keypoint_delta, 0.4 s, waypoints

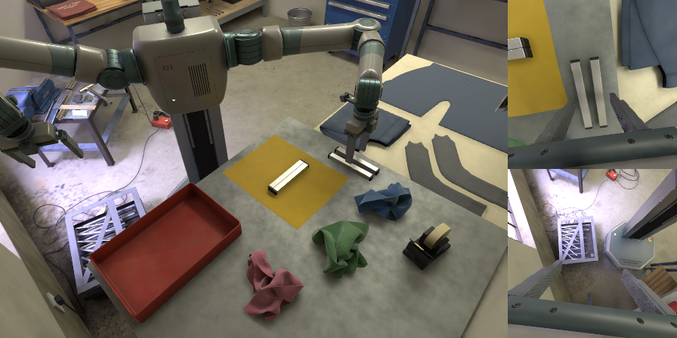R -636 666 691, -10 93 36, 97 0 26, 128. L 322 830 828, 3 100 -3, 71 0 71, 74. Base. Camera 887, -4 73 68, 100 5 0

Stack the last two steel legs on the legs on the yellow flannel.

R500500500 L503499495492501508492501508 B500500500
